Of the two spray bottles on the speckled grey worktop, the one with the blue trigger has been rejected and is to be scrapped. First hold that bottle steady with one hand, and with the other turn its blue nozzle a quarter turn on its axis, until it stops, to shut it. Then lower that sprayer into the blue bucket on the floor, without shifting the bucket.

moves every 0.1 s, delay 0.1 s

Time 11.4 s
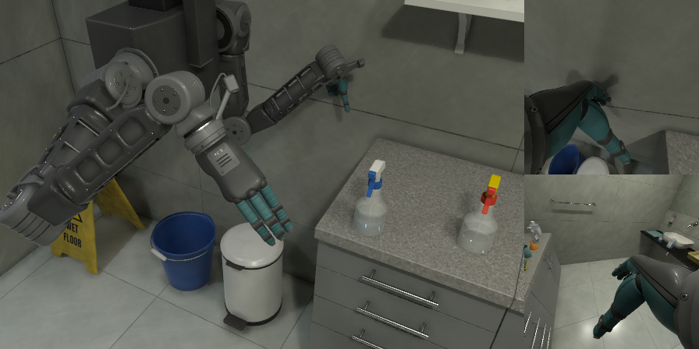C536 R502628405539590520545500411096t515488623i521606624m504606625r487607622e402643420 L562693617529596503511500401096t515512623i521394624m504394625r487393622e479703592

hold
Rm500498500
Ri498500500m500481499r500489501
Ri496500500m500456485r500458494
Ri495500500m502444462r502436467
Rm502458456r503448447
Ri498500500m502481468r502477456
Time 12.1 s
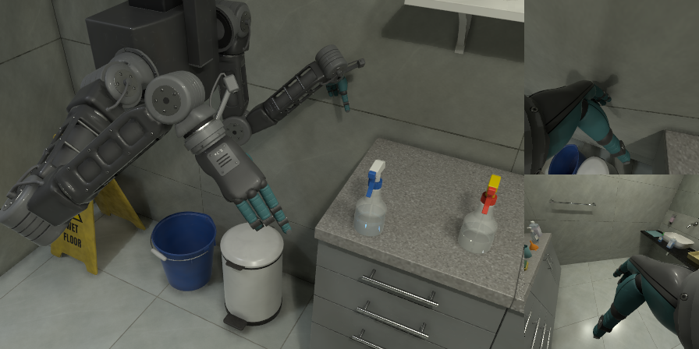C536 R502628405539590520545500411076t515488623i517605624m505553600r488551604e402643420 L562693617529596503511500401096t515512623i521394624m504394625r487393622e479703592

Rr501496478
Rm500499494r500499493
Rt500501500i499499500m500500495r500500495 Lt500499500i500501500m500501500r500501500
R501501502501500499500t500504501i500496501 L504503494500503497500t500496501i500502501r500503500e496502508
R504503504501499498500t500515504i500485504m500500497r500500497 L511508484500507492500t500486503i500508502m500505500r500505500e490504521
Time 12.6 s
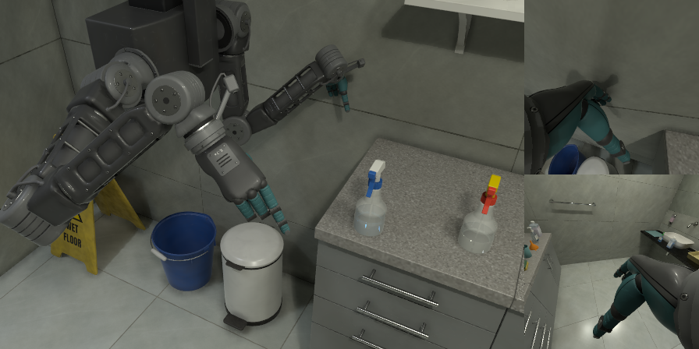C536 R502628405539590520545501411070t515489623i515604624m506543575r490540567e402643420 L563693617530595503511500401096t515511623i521395624m504394625r487394622e479703592

R506505507502498497500t500503501i500498501m501500500r500500499 L515512478499510489500t500495501i500504501m500501500e486504532
R507505508503498497500t500501500i499500500 L517513476499512487500t500499500m500501500r500501500e486503538
R508505509503498496500t500499500i499500500 L516513475499514486500t500501500i499500500m500501500r500503500e483501534
R509506509503498496500t500514502i500485502m500500498r500501498 L515512476498515485500t500490501i500505501m500504500r500505500e479500525
R510507510504498495500t500502500i501498500m499500500r500500501 L513510478497514485500t500498500i500504500m500505500e481498527
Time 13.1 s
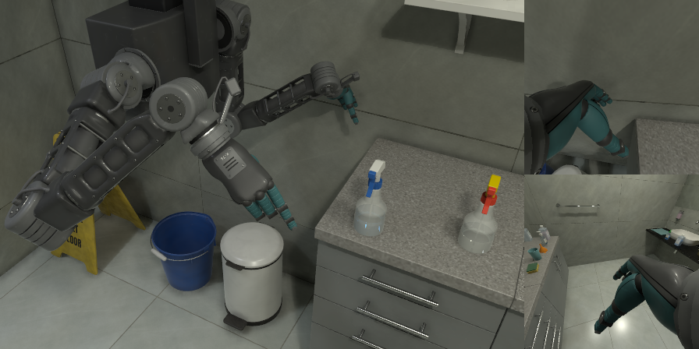C536 R506630409543587525548502412060t515495625i514598626m507543574r490540565e403647420 L571699605549587495491499400091t515505625i521400626m504397625r488399622e473704607

R511508512505498495500i501502499r500500501 L512508480496514486500t500499499m500505500r500504500e488496540
R512509513505497494500t500495498i500505498 L511506482496514486500t500502499i500501499m500505500r500503500e494492551
R512509514504497494500t500500499i500500499 L509505484495514486500t500501500i500498500m500501500r500504500e494489550
R512510513505497494500t500503499i500497499 L506504485494514486500t500490501i500505501m500503500r500504500e489489539
R512509513505497494500t500504500i500496500 L504503485493514486500t500496500i500504500m500505500r500504500
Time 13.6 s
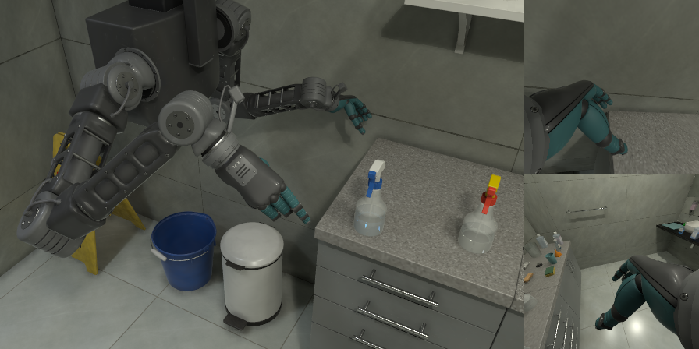C536 R512634416550580534552504415055t515499625i515594626m506543574r490540566e405654423 L578702595566571475466498406083t515501625i521403626m504403625r488406621e466702627

R512509513505497494500t500504500i500495500 L503501487492513486500t500498499i500502499r500504500
R512509513504497494500t500504500i500495500 L502500489491512487500t500500499i500501499m500505500r500504500
R512510513505497494500t500513500i500487500m500500498r500500498 L501500490490512487500t500498500i500503500m500505500r500504500
R512510513505497494500t500504500i500496500m501500500r501500500 L500501489489511486500t500495500i500505500m500505500r500504500
R512510513505497494500t500504500i500498500r500500501 L499501489489510486500i500505500m500505500r500504500
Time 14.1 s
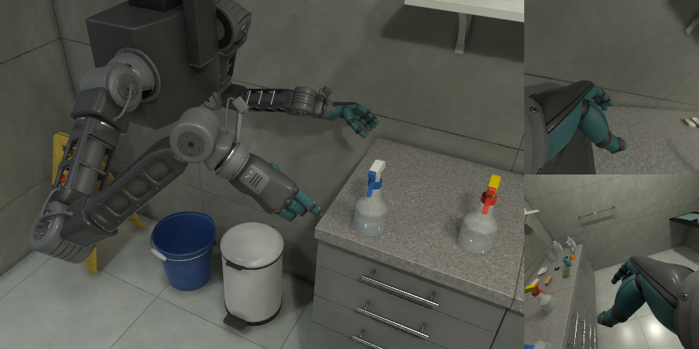C536 R519639423555571544557506418040t515508625i515583626m506543573r490540565e407662426 L579702588572548450446495416070t515495625i521410626m504411625r488412621e458696639

R512510513504497494500i499500500m500500501r500500501e506519511 L498500489489509486500t500496500i500504500m500505500r500504500
R512509514505496493500t500503500i500495500 L498499490489508485500t500499500i500501500m500501500r500502500e487496500
R512510514505496493500t500514499i501484498m500500498r500500498 L498499489490507484500t500490500i500505500m500503500r500501500e490498498
R511509513505497494500t499504500i500497500m500500501r500501500 L498500489491506485500t499500500i501500500m500501500e490501490
R509508511504498495500t500501500i500499500m500500501r500500501 L497501489493504486500t500489499i500507500m500505500e489504480
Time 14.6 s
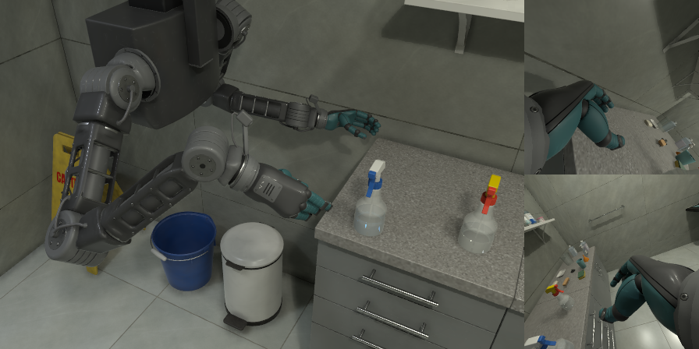C536 R525644431560560553563506423027t515516624i516573625m506543573r490540565e410671432 L579701582573517434433498426057t515488625i521416625m504416625r488416621e450694640

R508508509503498496500t500499500m500500501r500500501 L498501489494503487500t500503500i500501500m499500500e493505482
R509509510503497496500t500502500 L498501489497503486500m500499500e507503498
R511509512504497495500t500502500i500498500 L499499488499503484500i500498500e522501517
R512510514505497494500t500505500i500495500 L498497487502503482500e530499524
R512511514505497494500t500501500i500499500 L498495485505503482500
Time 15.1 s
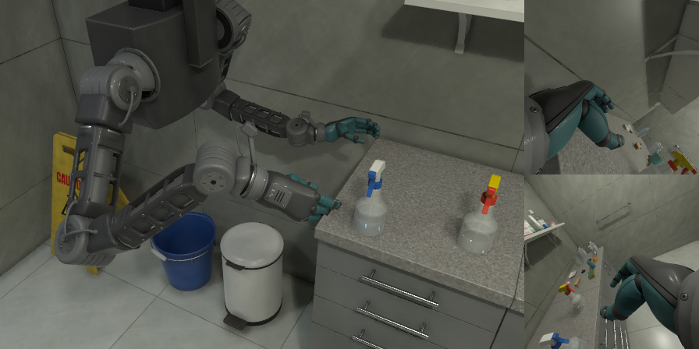C536 R530648437562551560567506426027t515517624i515575625m506543574r490540566e411678437 L578700575570495429430512430057t515489625i521417626m504417625r488416621e452695638

R511511514505496494500t500507499i500495499 L497495483510503484500
R511511514505496494500t500501500i500499500 L498495482513504487500
R512511514505496494500t500507499i500493499m500500499r500500499 L498494482516504490500
R512512515505496495500t500499501i500501501m499500500r500499500 L499493481518504493500
R512512515505496495500r500499500 L498492479518505496500
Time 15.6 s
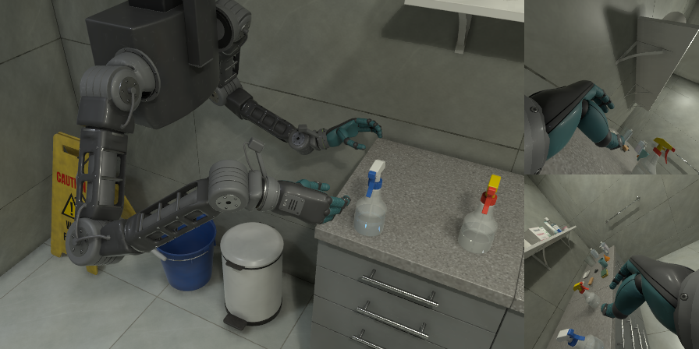C536 R536653445562539569573505432018t515523624i515569625m506543574r490540566e413684443 L577697566564495423432543441058t515490625i521417626m504417625r488416621e463695644

R511512515505497494500m500500501r500500501 L498491479518506498500
R512513515505497494500r500501500 L499489479519507500500
R512513516505496495500 L501488479518508501500
R512513515505496495500e508511515 L501487478517509502500
R512513515504496495500e508511516 L501485478517510503500
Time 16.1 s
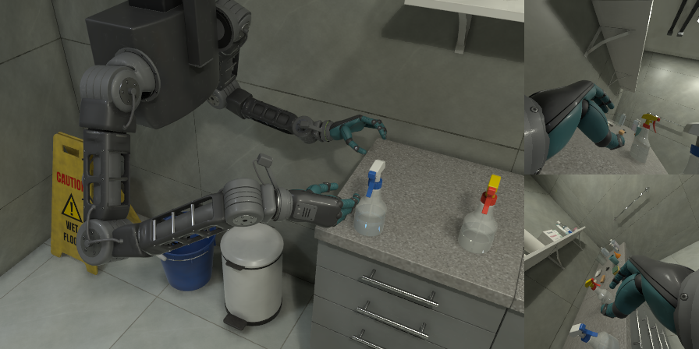C536 R542660453560526576578504437022t515521625i515572626m506543574r490540566e416690450 L576693554554521418427559467058t515490625i521417626m504417625r488416621e463696641

R511514516505496495500 L500484479517510503500e481515437
R511514515505496495500 L501485478516511504500e498511450
R511514515505496495500 L502485479516512505500e518508473
R511514517505496496500 L504483480515512506500e533506492
R510514516504496496500 L504482479514512508500e545505502
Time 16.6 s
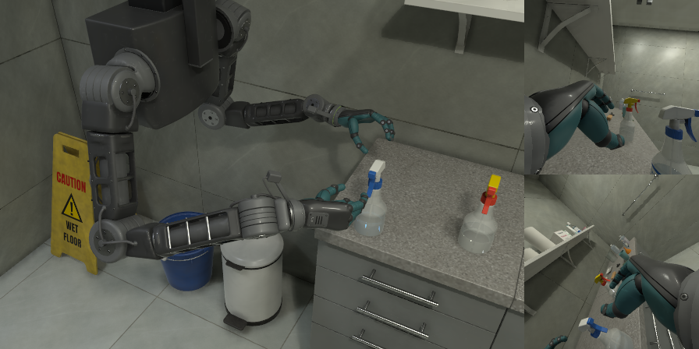C536 R548666462556514582583502444022t515521625i515572626m506543574r490541566e420695458 L576686543535548419419559500058t515490625i521417626m504417625r488416621e460702618

R509513514504496496500 L503480477513511510500e556501508
R508511512504496497500 L503480477512510512500e561497508
R507511512504497497500 L504481480512508513500e559494497
R506510510503497497500 L504482481512506514500e555493484
R505509509503497498500 L504482480512504515500
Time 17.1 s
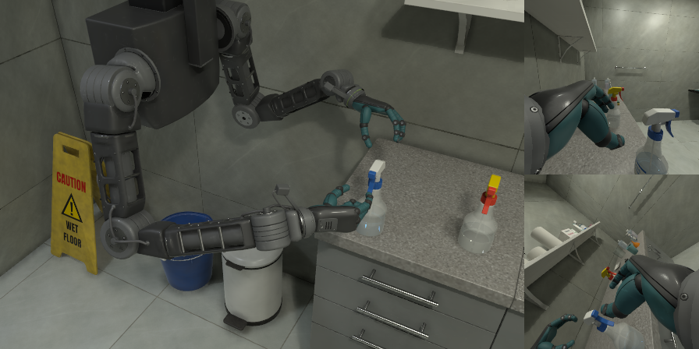C536 R552673470550505586586500450022t515521625i515572626m506543574r490541566e423698465 L578677532509569428411538526058t515490625i521417626m504417625r488416621e488702619

R504507507503498498500 L504481480513503515500
R503506506502498499500 L504481481514502514500
R502505505501499499500 L502486487511501509500
L500493494505500504500
hold
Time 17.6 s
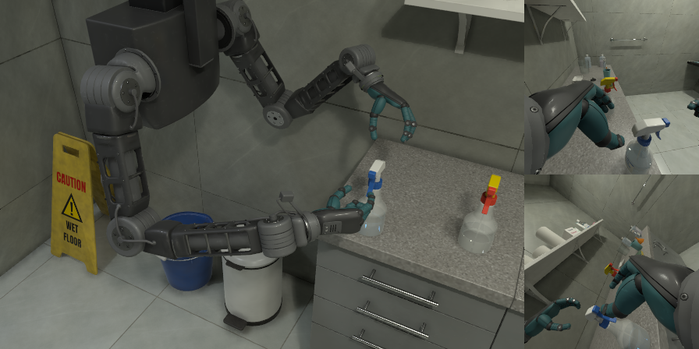C536 R554675473548500588588500452022t515521625i515572626m506543574r490541566e425699468 L579669523489582444407512535058t515490625i521417626m504417625r488416621e513695607

R499501500
hold
R503501503 L499504494503500501500
R505502508 L495510486507501504500e510494496
R507503513 L492518480510501507500e518489498
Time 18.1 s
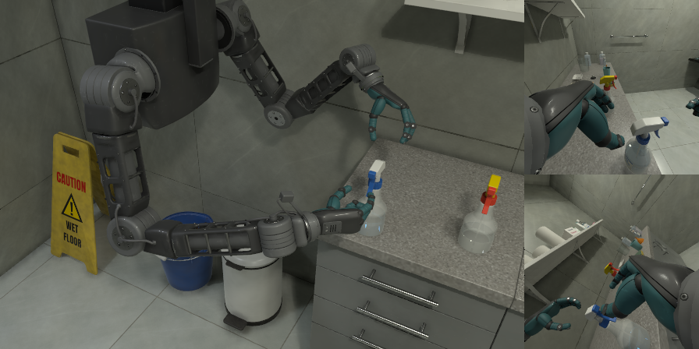C536 R554676474548500588588500452022t515521625i515572626m506543574r490541566e425699469 L578670522488583446407509535058t515490625i521417626m504417625r488416621e515694606

R509503515500499500500 L492524478513501508500e517489493
R510504517 L491530477510501507500e506496489
R510504517 L488534476505501503500t500498500i500502500m500502500r500502500
R508504516 L487534479t500495500r500503500
R507503515 L489530482500500500500t500499500i500501500m500501500r500501500e495503506
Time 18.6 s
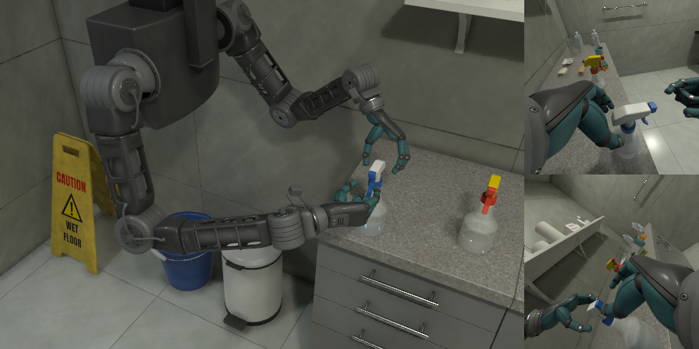C536 R559678482547500588588500453022t515521625i515572626m506543574r490541566e429700472 L573685511478589460407494537056t515489625i521418626m504417625r488417621e519692602

R507502511 L493524486t500495500i500503500m500502500r500504500e501500509
R506502510e502499499 L496517490t500500499i500501500m500501500r500501500e499500505
R503502506e500499496 L497510494t500493499i500504499m500502499r500503500
Lt500499500i500501500m500501500r500501500
Lt500493500i500504500m500502500
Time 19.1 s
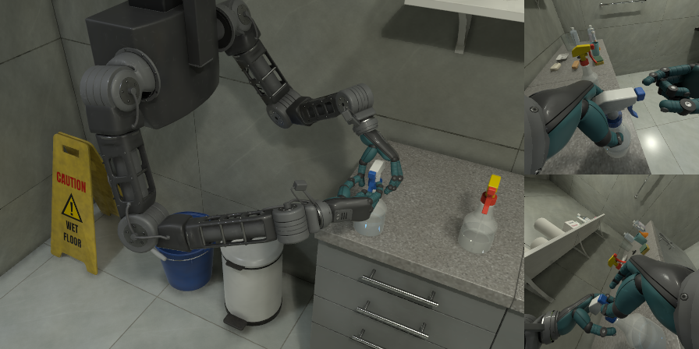C536 R561679487547500588588500453022t515521625i515572626m506543574r490541566e430700473 L569694505478589460407494537048t515483624i521421625m504420625r488420622e517693604

Lt500500501i500502500r500502500
L500500500t500496500i500505500m500505500r500505500
Lt500497500i500505500m500505500
Lt500496500m500505500r500505500
Lt500496500i500505500m500505500r500505500
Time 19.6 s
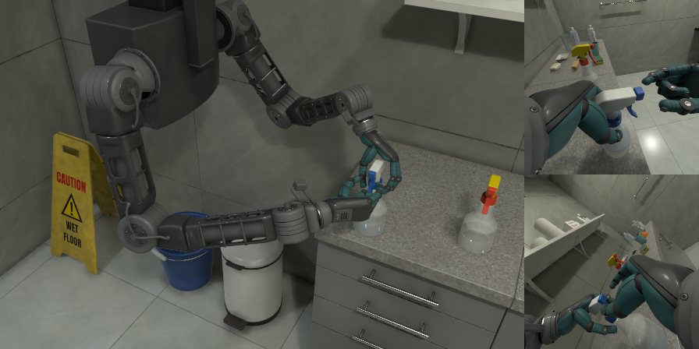C536 R561679487547500588588500453022t515521625i515572626m506543574r490541566e430700473 L569694505478589460407494537038t515479624i521427625m504425625r488425622e517693604

Lt500496500i500505500m500505500r500505500
Lt500496500i500505500m500505500r500505500
Lt500496500i500505500m500505500r500505500
Lt500496500i500505500m500505500r500505500
Lt500498500i500501500m500501500r500505500
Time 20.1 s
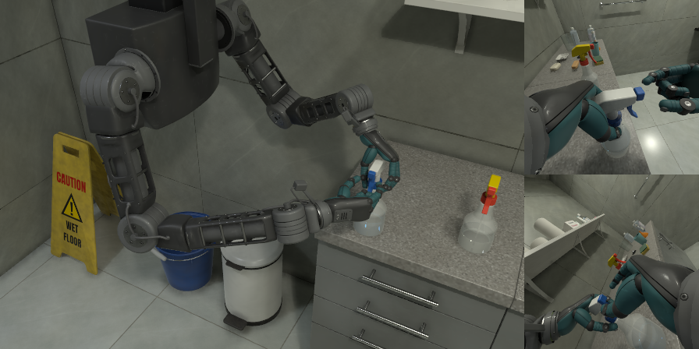C536 R561679487547500588588500453022t515521625i515572626m506543574r490541566e430700473 L570694505478589460407494537027t515474625i521433626m504431625r488433622e517693604

Lt501487497i500506498m500503499
Lt502477492i499512496m500505497
Lt502472490i499515495m500508497
Li499515495
Lt503475491i500517495m500511497r500502500
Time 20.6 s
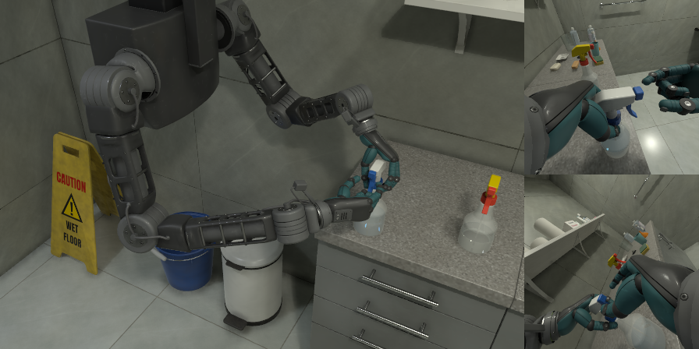C536 R561679487547500588588500453022t515521625i515572626m506543574r490541566e430700473 L570694505478589459407494537023t515470624i521434625m504431625r488437622e517693604

hold
hold
R504499507500501500500
R507499513500502501500t500503499i500498499
R508499515t500508499i500493499m500500499r500500499
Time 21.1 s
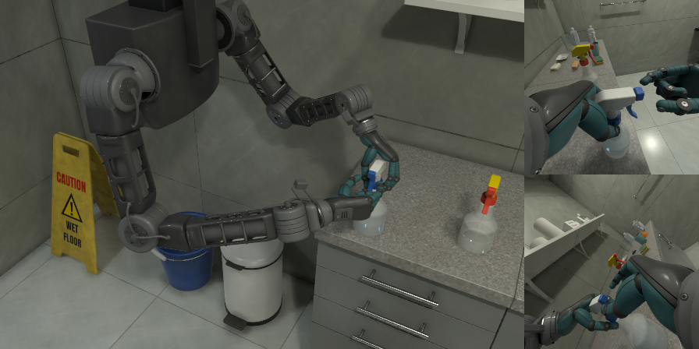C536 R562679489548500588588500452022t515521625i515572626m506543574r490541566e430700473 L569694505478589459407494537022t515471624i522435625m503432625r488439622e517693604

R507500513499502500500t500502500i500499500m500501500r500499500e502499499
R504500507t500508499i500493499m500500499r500500499
Rt500499500i500501500m500500501r500500501
hold
Rt500503501i500498501
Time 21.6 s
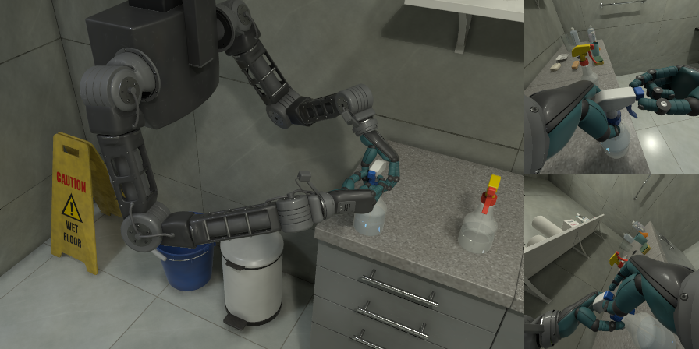C536 R564679493550501587587500450013t515527624i516567625m506543574r490540566e432700473 L570694505478589460407494537022t515471624i522435625m503432625r488439622e517693604

Rt500504500
Rt500505500
Rt500505500i500494500 Lt504475490i498516494
Ri500494500
Rt499505500i500494500
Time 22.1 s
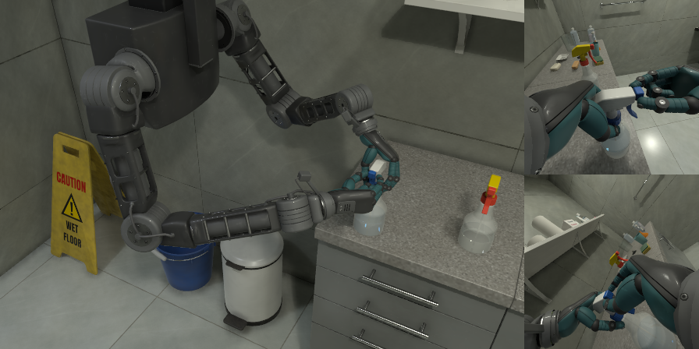C536 R564679493550501587587500450006t515531625i516563626m506543575r490540566e432700473 L570694505478589459407494537022t515470624i521434625m503432625r488439622e517693604

Rt499501499i500497499
Rt500509497i501490497m500500498r500500498
Rt502517494i503483493m500500497r500500497
Rt502523492i504479491
R500500500501500502500t502522492m500500497r500500497
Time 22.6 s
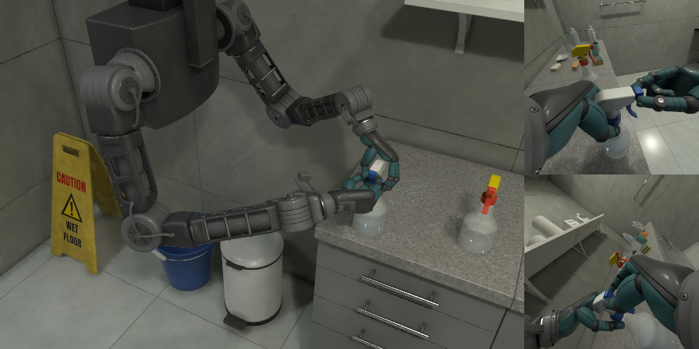C536 R564679493550501587587500450003t515533624i516559625m506543573r490540564e432700473 L569694505478589459407494537022t515471624i521435625m503432625r488439622e517693604

R500500501507500511500m500500497r500500497
R500499500513500522500m500500497
R500499500518500531500m500500497r500500497e511497498
R500500500521500537500
R500500501525500542500t505521492m500500497r500501497e523487481
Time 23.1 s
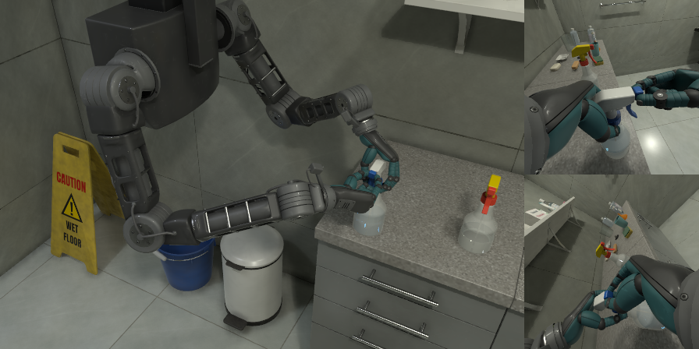C536 R564679493549501587580539454002t513534624i517559625m506544568r490540560e434699472 L569694505478589459407494537022t515471624i521435625m503432625r488439622e517693604

R500500500527500546500
R500501499527500547500t507522492m500500497r500501498
R500501501526500545500
R500500501522499540500m500501498r500501498e531477482
R499500500519499534500
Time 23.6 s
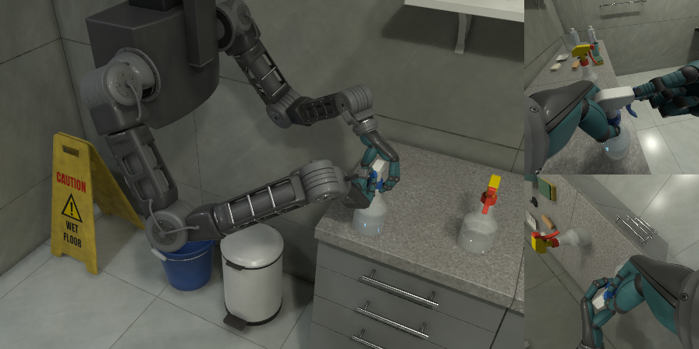C536 R564679493550500587521597487003t514533624i517558625m507544565r490542557e449691464 L570694505479589459407494537022t515471623i521435625m503432625r488439622e517693604

R499501499515500526500
R500501501511500518500e514488495
R500501502506499510500t507522492i502481492m500501499r500501500
R500501500
R500501500500500501500
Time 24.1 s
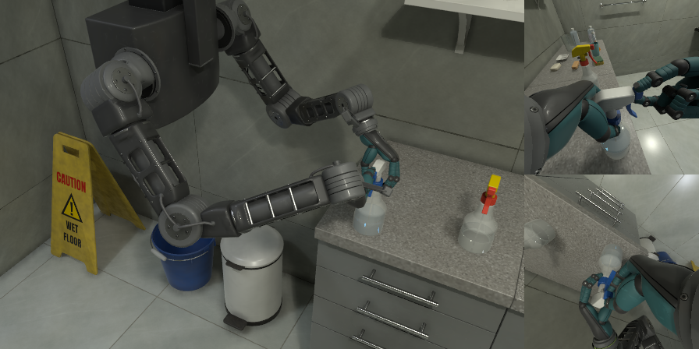C536 R564678493549501587486599507003t514533624i517558625m507545563r490543556e458683460 L570694505478589459407494537022t515471623i521435625m503432625r488439622e517693604

hold
hold
Rt506519493i502484494
Rt503508498i501493498
Rt500499500i500501500
